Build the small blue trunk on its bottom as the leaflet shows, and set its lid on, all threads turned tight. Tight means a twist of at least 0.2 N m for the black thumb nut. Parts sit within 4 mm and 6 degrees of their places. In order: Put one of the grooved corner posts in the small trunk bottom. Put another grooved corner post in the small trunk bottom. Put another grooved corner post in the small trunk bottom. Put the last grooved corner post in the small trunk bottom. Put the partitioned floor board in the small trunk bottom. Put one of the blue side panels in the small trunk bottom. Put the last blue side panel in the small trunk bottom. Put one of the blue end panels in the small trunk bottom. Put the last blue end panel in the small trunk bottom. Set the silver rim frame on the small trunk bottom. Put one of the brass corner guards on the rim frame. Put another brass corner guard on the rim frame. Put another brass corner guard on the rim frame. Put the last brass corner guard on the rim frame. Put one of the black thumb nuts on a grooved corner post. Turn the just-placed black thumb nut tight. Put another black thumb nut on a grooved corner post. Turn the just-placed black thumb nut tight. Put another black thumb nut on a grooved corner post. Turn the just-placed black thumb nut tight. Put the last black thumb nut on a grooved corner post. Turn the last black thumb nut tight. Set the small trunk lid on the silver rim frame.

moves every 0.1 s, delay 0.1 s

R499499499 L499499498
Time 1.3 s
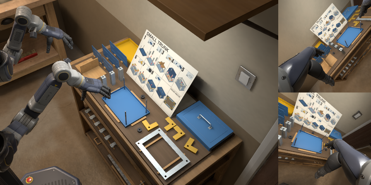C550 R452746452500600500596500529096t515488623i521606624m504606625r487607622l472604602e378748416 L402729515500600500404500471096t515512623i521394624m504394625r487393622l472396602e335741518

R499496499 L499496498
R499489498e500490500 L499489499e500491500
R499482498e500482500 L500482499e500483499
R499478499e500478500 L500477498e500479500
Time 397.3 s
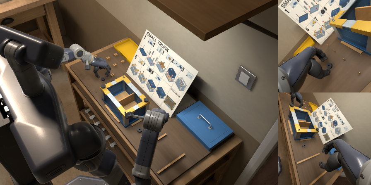C550 R520752413500600500525500597034t515522624i523571626m507572625r490540566l479539559e503756335 L448794530500600500407500464033t515477624i524429625m506429625r490460566l479461560e357735483

L500511499
L500508499
L499504499
L499501499
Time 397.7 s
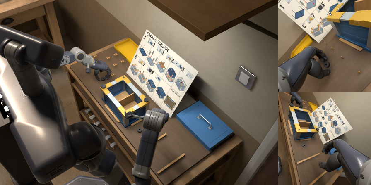C550 R520752413500600500525500597034t515522624i523571626m507572625r490540566l479539559e503756335 L448798530500600500407500464033t515477624i524429625m506429625r490460566l479461560e358736482

hold
hold
L500499499t500495500i500505500m500504500
hold
Lt500495500i500505500m500504500
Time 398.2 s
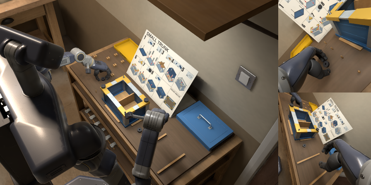C550 R520752413500600500525500597034t515522624i523571626m507572625r490540566l479539559e503756335 L448799530500600500407500464029t515475624i524431625m506430625r490460566l479461560e358737482

Lt500496500i500505500m500504500
Lt500496500i500505500m500504500
Lt500496500i500505500m500504500
Lt500501500i499500500m500504501
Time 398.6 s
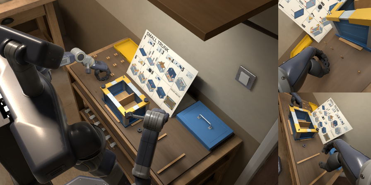C550 R520752413500600500525500597034t515522624i523571626m507572625r490540566l479539559e503756335 L448799530500600500407500464021t515471625i524436626m506435625r490460566l479461560e358737482

Lm500504501
Lt500497499i499503499m501500500
Lt500491498i500505499m500500499r500500499l500500499
Lt500490498i500505499m500500498r500500497l501500497
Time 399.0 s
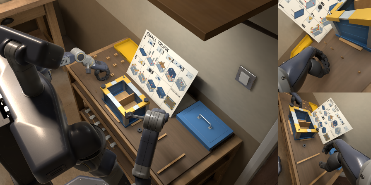C550 R520752413500600500525500597034t515522624i523571626m507572625r490540566l479539559e503756335 L448799530500600500407500464019t515472625i523437625m506438626r490460566l479461560e358737482

Lt501492498
L500498499i499505499m500503499r500500497
L500494499t502492498i499506498r500500497l500500497
L500489499
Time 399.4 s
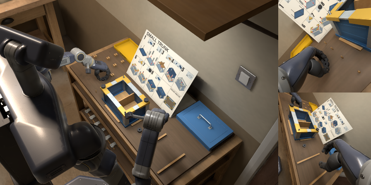C550 R520752413500600500525500597034t515522624i523571626m507572625r490540566l479539559e503756335 L448798530500600500407500464017t515469624i524437626m506437625r490460563l479461557e358736482

L499485499i499507498m500503499r500500497
L499485499t502491498r500500497l501499498e497491505
L500491499l501499498
L500497499r500499497l500499498
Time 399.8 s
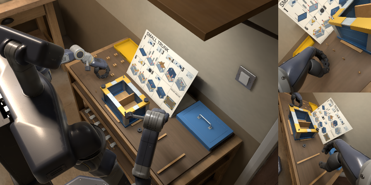C550 R520752413500600500525500597034t515522624i523571626m507572625r490540566l479539559e503756335 L448793530500600500407500464017t515469624i524437626m506438625r490460560l479461554e357734484

hold
Ll500499499
L500498498t501490497m500503498r500499499l500499499
L503494496i498507498
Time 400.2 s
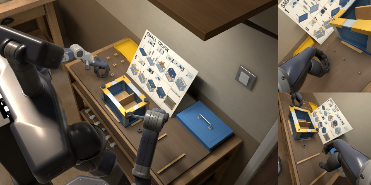C550 R520752413500600500525500597034t515522624i523571626m507572625r490540566l479539559e503756335 L448792530500600500407500464017t515469624i524437626m506438625r490459557l479459552e357733484

L508488494t502490497r499499499l500499499
L516478490500501500500i498508498r499499499
L523469485500502499500t502489497i499508498
L528462482499502499500m500503499r500498499
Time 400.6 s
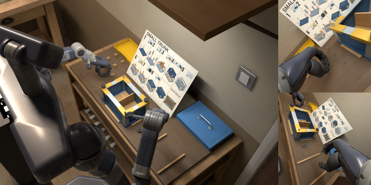C550 R520752413500600500525500597034t515522624i523571626m507572625r490540566l479539559e503756335 L452787528500600500406500465017t516469624i524437626m506438624r490458556l478458551e358732486

L531460480e517484522
L535464477499501499500e522484523
L537472476499502499500e526489521
L535483477499502499500e528495517
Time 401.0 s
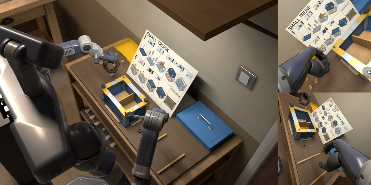C550 R520752413500600500525500597034t515522624i523571626m507572625r490540566l479539559e503756335 L469769518502600498405501467017t516469624i524437626m506438624r490457556l478458551e368725497

L531491480499502498500e527498513
L522497486
L512499492
L504499495
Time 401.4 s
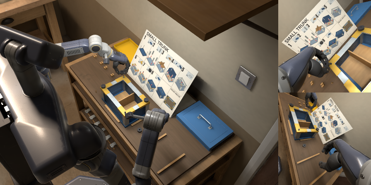C550 R520752413500600500525500597034t515522624i523571626m507572625r490540566l479539559e503756335 L481766511503600497405502470017t516469624i524437626m506438624r490457556l478458551e377725501

L500499498
hold
hold
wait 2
L499500499498501500500
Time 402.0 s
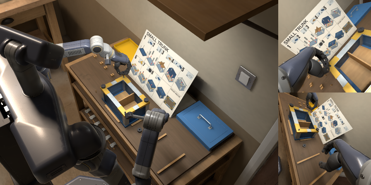C550 R520752413500600500525500597034t515522624i523571626m507572625r490540566l479539559e503756335 L481766511503600497405502470017t516469624i524437626m506438624r490457556l478458551e377725501

L499501500497503499500
L499502500497503499500
L500502499497503499500i498509497
L500501499
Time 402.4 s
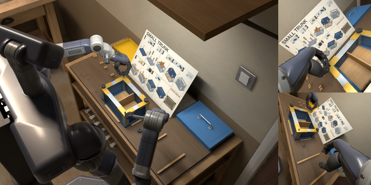C550 R520752413500600500525500597034t515522624i523571626m507572625r490540566l479539559e503756335 L481767511504600493404502473017t516469624i524437626m506438624r490457556l478458551e377726500

hold
L499499499
hold
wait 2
L499500499500501500500
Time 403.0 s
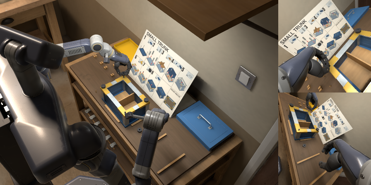C550 R520752413500600500525500597034t515522624i523571626m507572625r490540566l479539559e503756335 L481767511504600492403502474017t516469624i524437626m506438624r490457556l478458551e376726500

L499501498500502501500
L499503498
L500503499500501500500
L500503499
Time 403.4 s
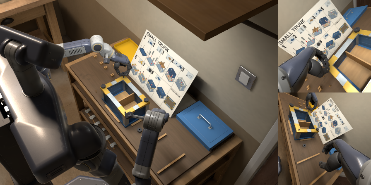C550 R520752413500600500525500597034t515522624i523571626m507572625r490540566l479539559e503756335 L481768510503600492403501476017t516469624i524437626m506438624r490457556l478458551e377726500

L499503499
L499504499
L499504499
L500503499
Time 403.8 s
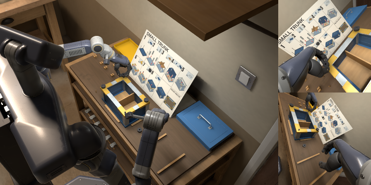C550 R520752413500600500525500597034t515522624i523571626m507572625r490540566l479539559e503756335 L481770510503600492403501476017t516469624i524437626m506438624r490457556l478458551e377727499

L500503499
L499502499
L499501499
hold
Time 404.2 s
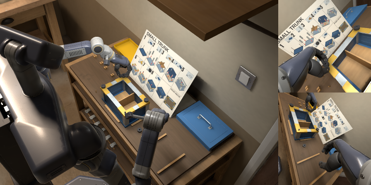C550 R520752413500600500525500597034t515522624i523571626m507572625r490540566l479539559e503756335 L481771510503600492403501476016t516469624i524437626m506438624r490457556l478458551e377728499

hold
L499499499
hold
L500500499
hold
L499499499
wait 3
Lm500502500
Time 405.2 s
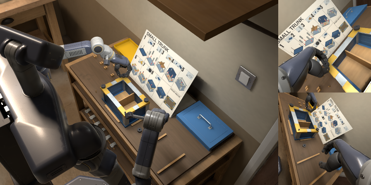C550 R520752413500600500525500597034t515522624i523571626m507572625r490540566l479539559e503756335 L481771511503600492403501476019t516470624i524436626m506437624r490457556l478458551e377728499

Lt501495499i499504499m500501500
Lt500501500i500499500m500500499
Lt500502500i500498500m500498500
Lt500503500i500498500m500497500
Lt500504500i500497500m500496500
Li500496500m500496500
Li500496500m500498500r500501501l500500501
Lt500502500m500498501r500502504l500502504
